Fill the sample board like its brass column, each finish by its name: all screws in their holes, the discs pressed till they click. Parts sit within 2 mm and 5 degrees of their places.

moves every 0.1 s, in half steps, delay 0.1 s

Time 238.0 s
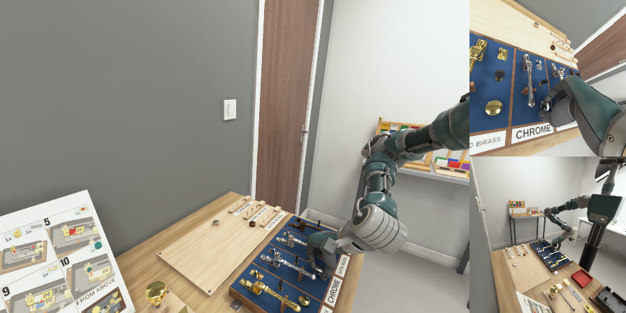C518 R555613361500600500462500592011t516529625i516566625m507545563r490543556l478542551e612545402

Rt500493500i500506500m500499504r500498503l501498502
Rt499493500i499507500m500499507r500499503l500499503
Rt499493500m500498507r500498506l501498506
Ri499503500m499500506l500500504
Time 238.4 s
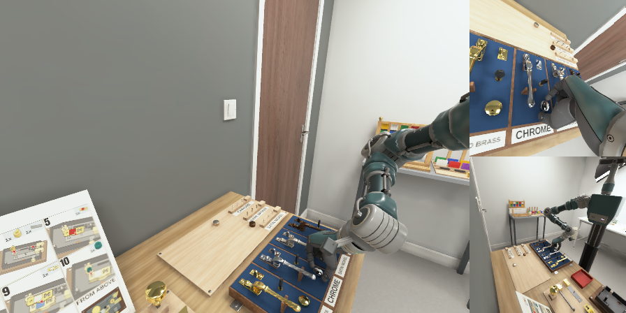C518 R555613361500600500462500592020t515523625i515572625m507543568r490542559l478541553e612545402

Rm499500504l500500502
Rt499500500i500499500m500501503r500499504l500499503
Rt500505500i501497500l501499503
Rt500510499i501492499m500500499r500500501l501499501
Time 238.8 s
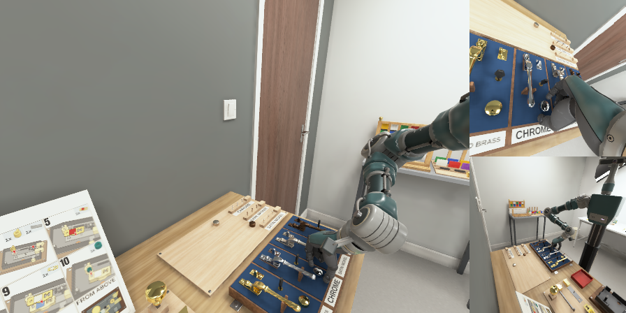C518 R555613361500600500462500592023t515520624i515573625m506543573r490540564l478539558e612545402

Rt501514497i501488498m500500497r500500497l501501497
R499492498t501509498i501492498m500500498r500500498l501500498
R500478497t500499500i500500499
R496474508t500493501i500505501m500500502r500500502l500500502
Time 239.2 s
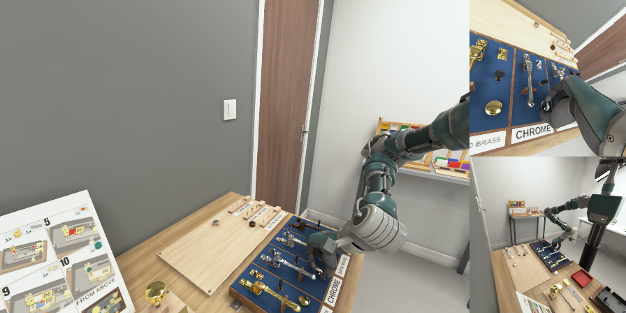C518 R555612361500600500462500592009t515530623i516565624m506543571r490540563l479539557e612544402

R489482524t500492501i499507501l500500502
R485494533t500493501m500500502r500500502
R487504526m500500502r500500502l500500501
R495512512l500500501
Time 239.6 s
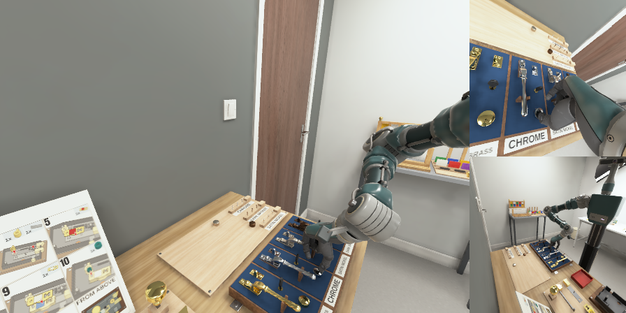C518 R553610366500600500462500592021t515522624i515572625m507543573r490540565l479539559e614540404

R498514501
R500516497
R500520497t501500500
R502524499t501500500e494504499
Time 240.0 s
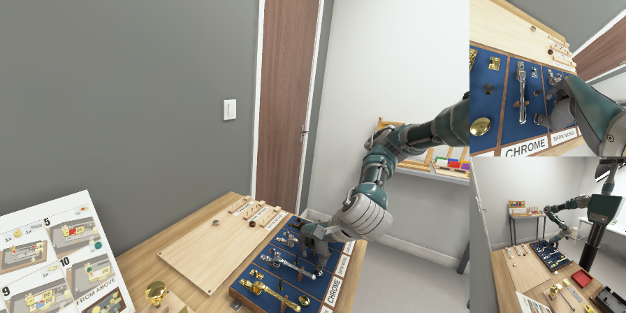C518 R552611367499600500462500592022t513521624i515573625m507543574r490540566l479539560e614540404

R504530499
R503532500t503500501
R504532502504500499500t504500502
R504530502t505499502
